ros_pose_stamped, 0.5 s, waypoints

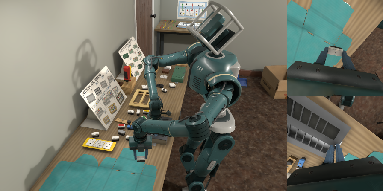R 356 86 71, 0 0 -100, -45 90 0, 8. L 448 309 113, 0 0 -100, -100 0 0, 44. Base. Camera 467 1213 1047, -4 -85 -53, -100 5 -2
right_pose: {position: {x: 0.3563, y: 0.0863, z: 0.0705}, orientation: {x: -0.229, y: 0.974, z: 0.000, w: 0.001}}
right_gripper: {position: 0.0079}
left_pose: {position: {x: 0.4480, y: 0.3086, z: 0.1134}, orientation: {x: 0.707, y: -0.707, z: 0.000, w: 0.001}}
left_gripper: {position: 0.0437}
base: {forward: 0.0000, left: 0.0000, turn_left: 0.000}

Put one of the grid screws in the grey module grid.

right_pose: {position: {x: 0.3562, y: 0.0863, z: 0.0619}, orientation: {x: -0.229, y: 0.974, z: 0.000, w: 0.001}}
right_gripper: {position: 0.0000}
left_pose: {position: {x: 0.4480, y: 0.3083, z: 0.1136}, orientation: {x: 0.707, y: -0.707, z: 0.000, w: 0.001}}
left_gripper: {position: 0.0300}
